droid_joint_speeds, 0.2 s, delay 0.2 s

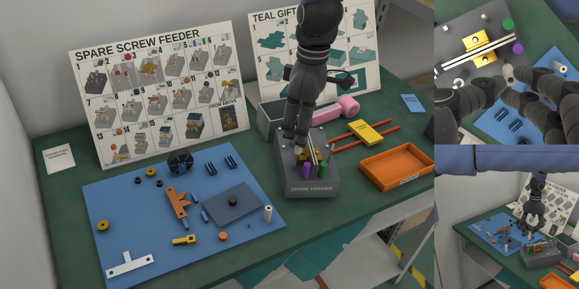R joints 91 60 -115 116 -67 -5 33, 597 -371 170, -6 6 -100, -35 93 8, 0, tips 0 -11 176, 15 17 179, -15 4 175. Torso joints 898. Base. Camera 268 198 734, 52 -51 -69, -69 -72 0

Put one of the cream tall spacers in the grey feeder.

[-0.09, -0.07, -0.08, -0.09, 0.12, -0.05, -0.05, 1.00, 0.000, 0.000, 0.000, 0.000, 0.000, 0.000, 0.000, 0.000, 0.000, 0.006, 0.000, 0.000, 0.00]
